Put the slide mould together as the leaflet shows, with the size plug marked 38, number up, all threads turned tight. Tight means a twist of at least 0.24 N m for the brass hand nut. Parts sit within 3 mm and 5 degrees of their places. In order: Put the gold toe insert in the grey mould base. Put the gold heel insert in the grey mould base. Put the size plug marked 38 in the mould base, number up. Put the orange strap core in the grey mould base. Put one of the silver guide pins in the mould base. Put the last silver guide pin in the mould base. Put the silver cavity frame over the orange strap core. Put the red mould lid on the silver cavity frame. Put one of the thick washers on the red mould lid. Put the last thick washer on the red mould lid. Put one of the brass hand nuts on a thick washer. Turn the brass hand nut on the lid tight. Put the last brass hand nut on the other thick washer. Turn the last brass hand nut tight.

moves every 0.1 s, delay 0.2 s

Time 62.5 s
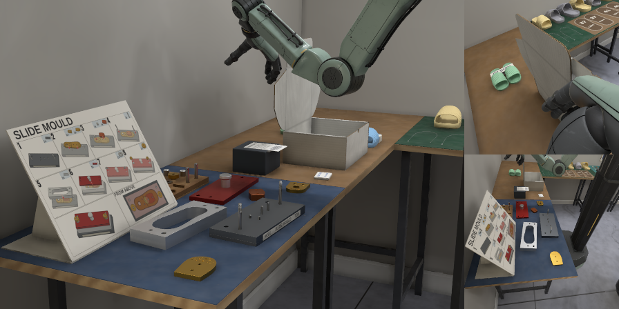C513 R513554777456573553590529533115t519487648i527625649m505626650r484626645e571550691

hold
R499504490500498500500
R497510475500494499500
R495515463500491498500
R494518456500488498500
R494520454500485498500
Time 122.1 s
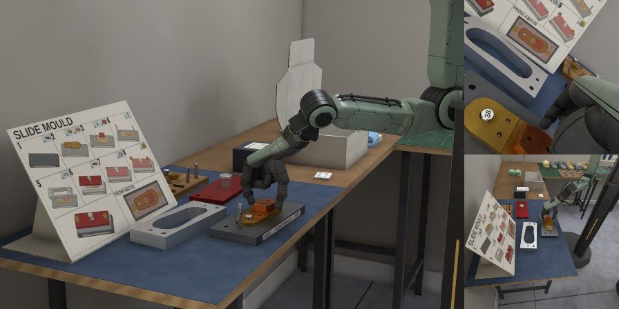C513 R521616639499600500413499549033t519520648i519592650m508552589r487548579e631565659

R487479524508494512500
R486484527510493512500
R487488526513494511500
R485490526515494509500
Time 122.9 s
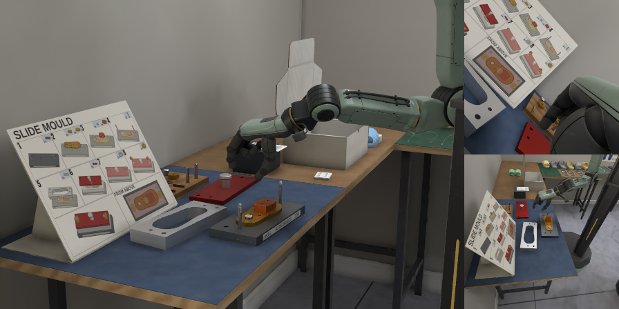C513 R508603661474592530410466525033t519520648i519592650m508552590r487548579e636564659

R484497525515493493500
R484498526514492491500
R483499527513492491500
R482500529512490492500
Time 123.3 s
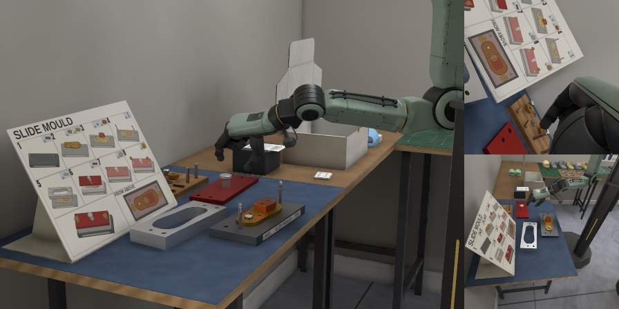C513 R501601673478585548405471507033t519520648i519592650m508552590r487548579e629565658

R481501532510488492500
R481501534506487494500
R482501534503486496500
R482502535502487497500
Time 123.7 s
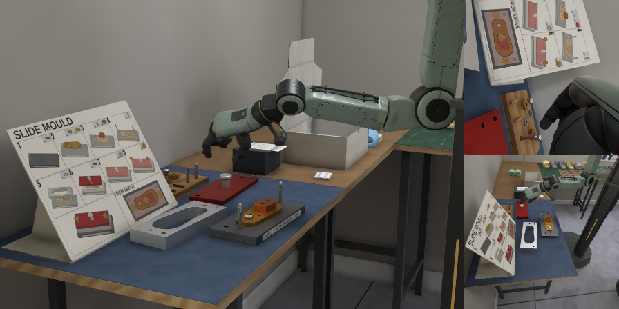C513 R492601687478580556402483487033t519520648i519592650m508552590r487548579e620564658

R481503536501487498500
R480505536500487498500
R479508540500488497500
R479512541499489497500
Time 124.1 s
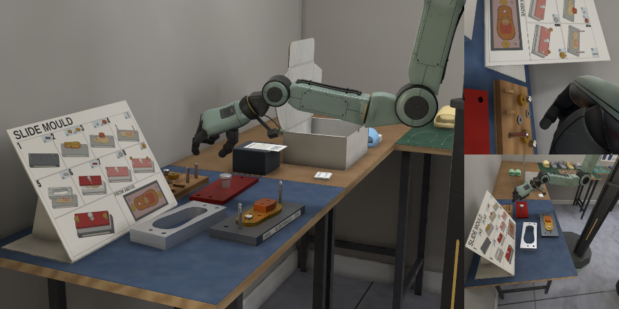C513 R484603700472580553406487469033t519520648i519592650m508552590r487548579e613564661

R484517530499491498500
R491519516500495499500
R498512506500498500500
hold
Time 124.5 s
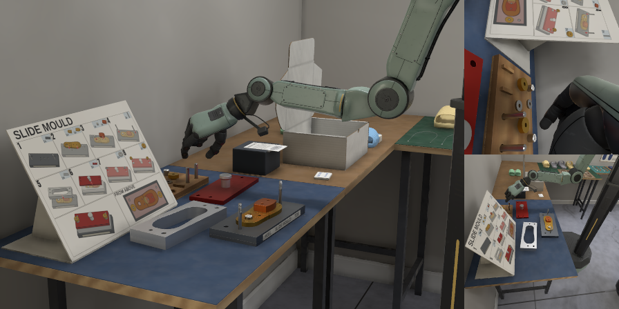C513 R476610715467581548411490456033t519520648i519592650m508552590r487548579e599560670

R501501498
R500501499
R499502500t500501500i500498500
R498506500t500505500i500495500
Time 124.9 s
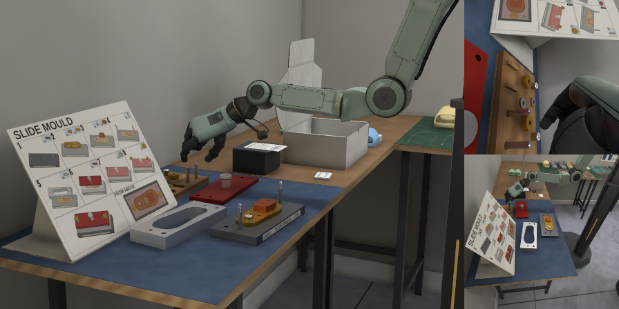C513 R476611715466581548411490455033t519520648i519592650m508552590r487548579e598560670

R498511500t500508500i501491500
R499513500t500511500i501490500
R500511500t500510500i500495500
R500506500t500503500i500495500
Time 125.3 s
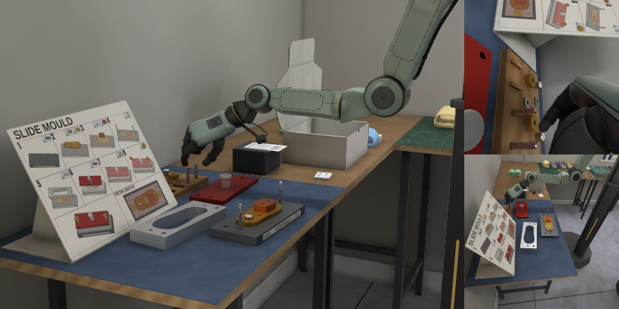C513 R475615716467581548411490455021t519528648i520584650m508552590r487548579e597559671

Rt500502500i500496500
R500500500499500500500i500498500
Rt501506499i501495499m500500497r500500498
Rt500501500i500499500m500501500r500500501
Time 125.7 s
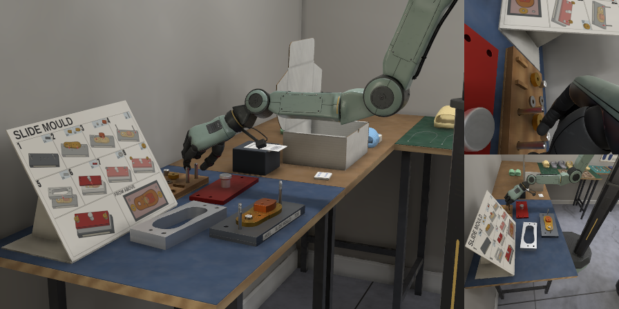C513 R475617715467581547411490455014t519532649i520579650m508552590r487548579e597559671

Rt500501500i500498500r500500501
R500499500t500498501i500501501
R500498500t499503500i500497500
Rt500504500i501495500
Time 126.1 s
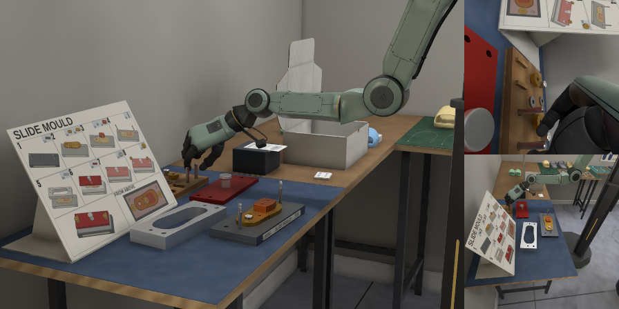C513 R475617715467582547411490455011t520535648i521577650m508553590r487548580e597559671

Rt500505500i501494500
Rt500504500i500495500
Rt500504500i500495500
Rt500504500i501495500
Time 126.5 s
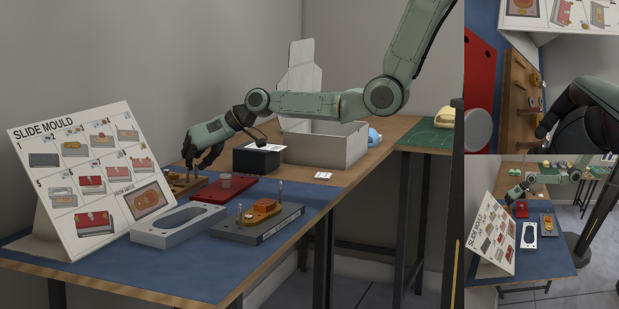C513 R475617715467582547411490455004t520539649i521571650m508553590r487548580e597559671

Rt500504500i501495500
Rt500499500i500497500
Rt500503499i500496498m500499499r500500499
Rt501508498i501492497m500499496r500500496
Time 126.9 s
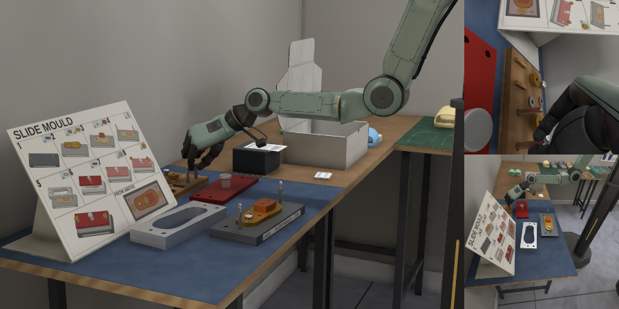C513 R475617715467582547411490455000t519542649i522568651m508553590r487548580e597559671

Rt501510497
Rt501510497i501492498m500500496r500500496
Rm500500496r500500497
Rm500500496r500500497
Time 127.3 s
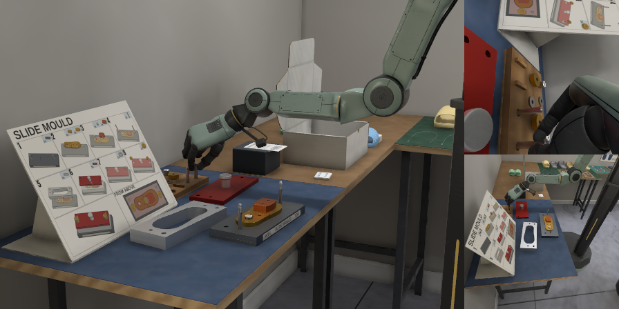C513 R475617715467582547411490455000t519543648i522567650m508552585r487548576e597559671

R500498500m500500496r500500497
R500489500500499500500m500500496r500501497
R503480497500498500500
R512477486500495500500m500500497r500501497
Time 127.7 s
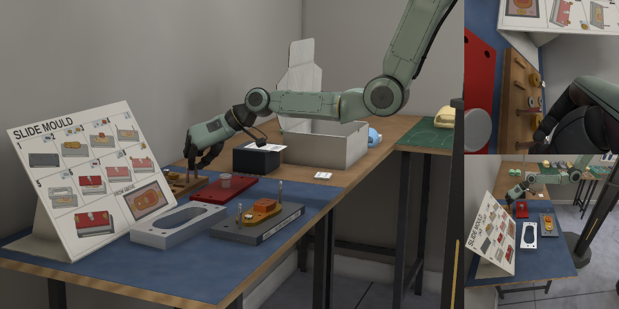C513 R475616715467582547411490455000t519543648i522567651m508552581r487548572e597559671

R523479474500492500500
R529483467500489500500m500501498r500501498
R531487465500487500500
R532492464500485500500m500501498r500502499
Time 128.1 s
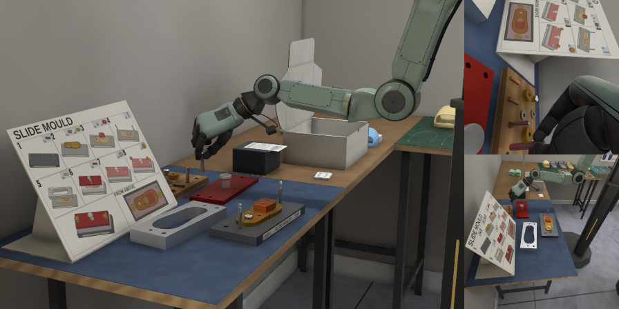C513 R483605706461582543417489445000t519543648i522567651m508553577r487550569e607562666

R532495464500483499500
R532497464500483499500
R532499464499483500500
R533502463499483500500
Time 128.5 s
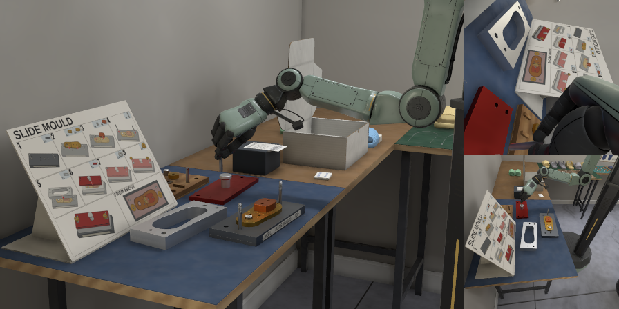C513 R497602690452581533433490427000t519543648i522567651m508554575r487552568e620564661

R532503464499483499500
R532505464499483499500
R532508464499484500500
R531511464499487500500
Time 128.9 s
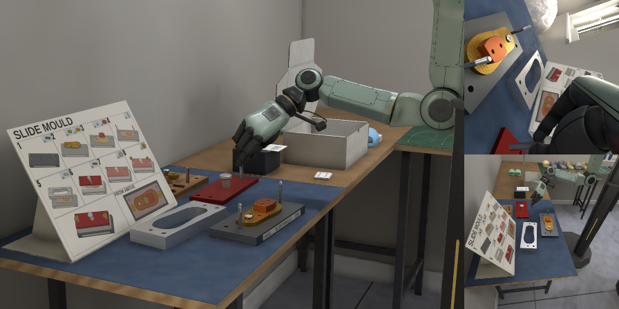C513 R512603673445581520453490412000t519543648i522567651m508554575r487552568e631564656

R528514467500489499500
R520516477500492499500
R511515487499496500500
R504509494
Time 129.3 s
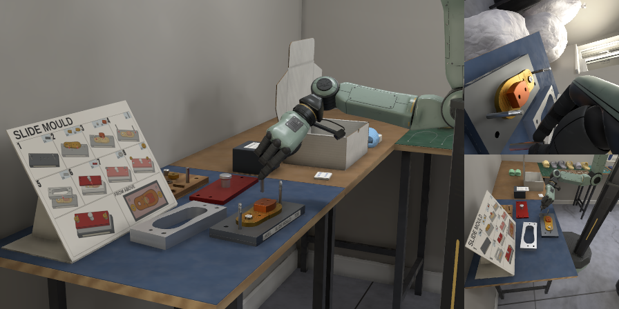C513 R523609660443581511468490406000t519543648i522567651m508554575r487552568e641563652

R502504498
hold
Rt502509498
hold
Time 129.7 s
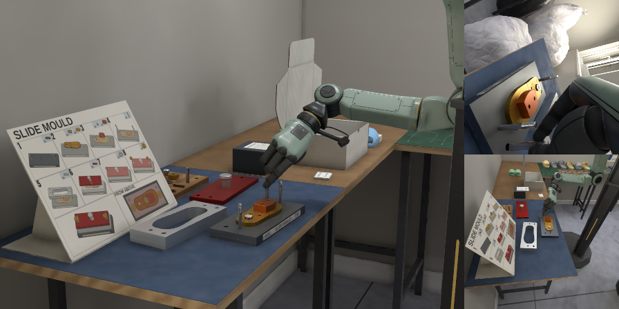C513 R525611658443581510469489405000t519543648i522567651m508554575r487552568e643563651

R500500502497500500500
R500501503495500500500
R500502503496500500500
R500503502497500500500
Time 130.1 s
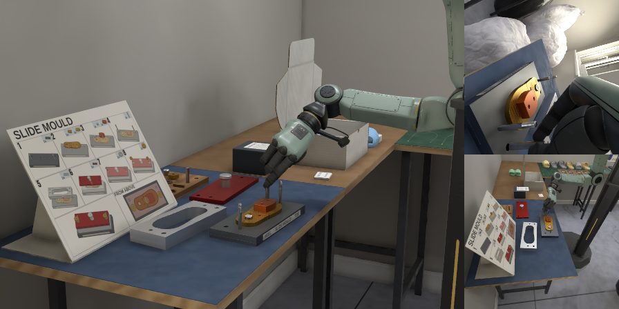C513 R525611658443582506469486406000t519543649i522567651m508554575r487552568e642563651

R500503501
R500503500
hold
hold
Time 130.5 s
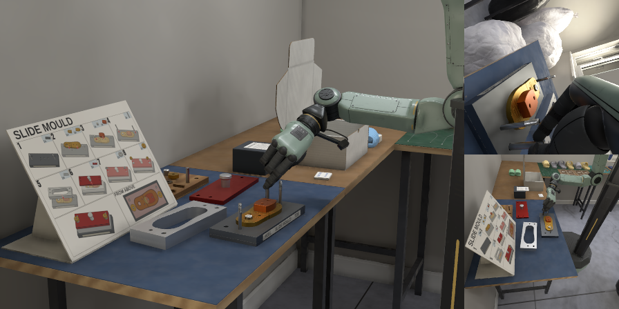C513 R525613659443582504469483406000t519543649i522567651m508554575r487552568e641563651

hold
R500503500
R500506500
R500507500
R500506500
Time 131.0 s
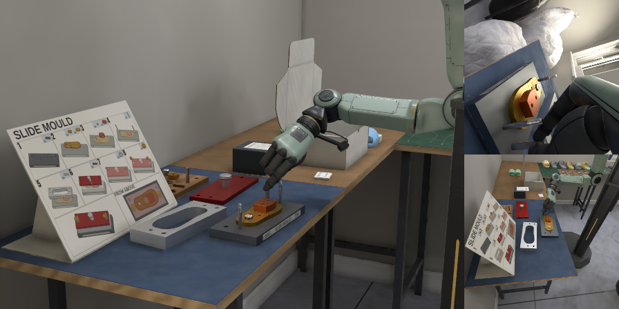C513 R525614659443582504469483406000t519543649i522567651m508554575r487552568e641563651

hold
R500501500
hold
hold
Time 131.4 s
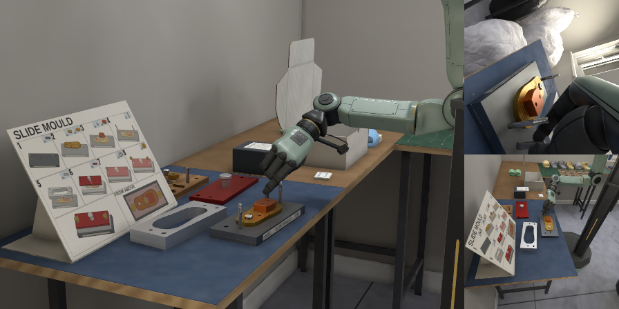C513 R525616659443582504469483406000t519543649i522567651m508554575r487552568e641563651

Rt502506498i501493498
Rt501502499i501498499
Rt500499500i500501500
hold
Rt500499500
R500500500t500499500i500501500
